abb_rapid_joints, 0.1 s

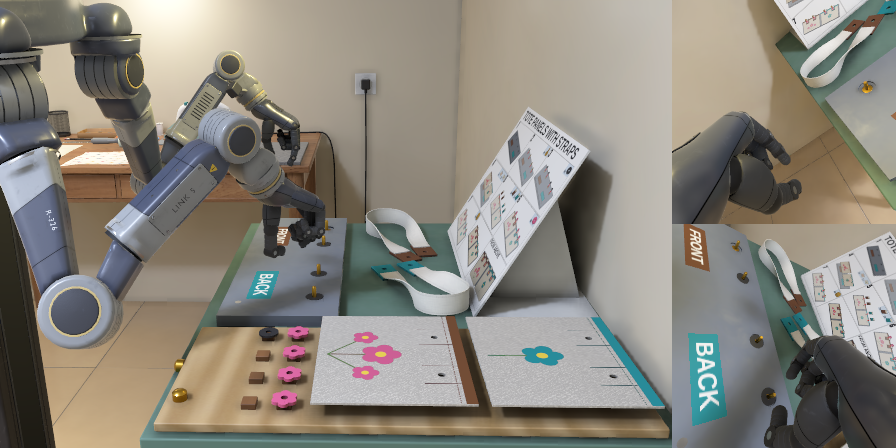R joints 34 34 -52 112 41 -91 -12, 449 -79 92, 5 -2 -100, 64 77 1, 19, tips 17 23 106, 17 71 107, 7 43 74, -10 40 66, -21 39 59. L joints 78 34 -28 112 45 -107 -22, 372 441 128, 0 0 -100, -100 0 0, 10, tips 16 -29 125, 15 -64 126, 7 -44 74, -10 -41 66, -22 -39 60. Torso joints 532. Base. Camera 570 -1115 473, -5 95 -30, 100 5 -1
T_ROB_R: MoveAbsJ [34.4,34.5,-52.4,111.8,41.2,-91.3,-12.4], vmax, fine, tool0;
T_ROB_R: g_MoveTo 19.2;
T_ROB_R: Set_thumb [16.7,23.1,106.0];
T_ROB_R: Set_index [16.9,71.0,107.3];
T_ROB_R: Set_middle [6.6,43.5,74.1];
T_ROB_R: Set_ring [-10.2,40.3,66.0];
T_ROB_R: Set_little [-21.3,39.4,59.5];
T_ROB_L: MoveAbsJ [77.7,34.1,-28.4,111.9,45.4,-106.9,-22.1], vmax, fine, tool0;
T_ROB_L: g_MoveTo 9.6;
T_ROB_L: Set_thumb [15.5,-29.1,124.8];
T_ROB_L: Set_index [15.3,-63.9,125.7];
T_ROB_L: Set_middle [6.7,-43.6,73.9];
T_ROB_L: Set_ring [-9.8,-40.5,65.8];
T_ROB_L: Set_little [-21.7,-39.3,59.9];
Set_torso [532.1];
Set_base [0.0,0.0,0.0];

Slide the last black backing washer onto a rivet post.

T_ROB_R: MoveAbsJ [43.0,32.1,-50.0,112.9,46.2,-95.1,-20.6], vmax, fine, tool0;
T_ROB_R: g_MoveTo 19.6;
T_ROB_R: Set_thumb [16.8,23.0,105.9];
T_ROB_R: Set_index [16.8,71.6,107.1];
T_ROB_R: Set_middle [6.6,43.5,74.2];
T_ROB_R: Set_ring [-10.3,40.6,65.9];
T_ROB_R: Set_little [-20.9,39.4,59.6];
T_ROB_L: MoveAbsJ [77.7,34.1,-28.5,111.9,45.4,-106.9,-22.1], vmax, fine, tool0;
T_ROB_L: Set_thumb [15.6,-29.0,124.9];
T_ROB_L: Set_index [15.2,-63.9,125.7];
T_ROB_L: Set_middle [6.6,-43.5,73.3];
T_ROB_L: Set_ring [-9.8,-40.6,65.2];
T_ROB_L: Set_little [-21.5,-39.4,59.9];
